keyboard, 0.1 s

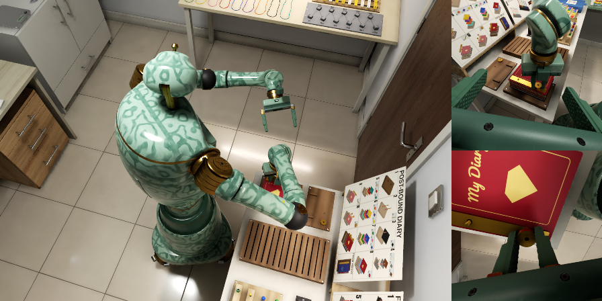R 191 1433 712, -1 100 -1, -98 -1 -18, 24. L 211 1247 862, 14 40 -90, -98 19 -7, 110. Base. Camera 1521, -1 86 51, 100 2 0

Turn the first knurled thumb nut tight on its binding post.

R> r1 e11 x24
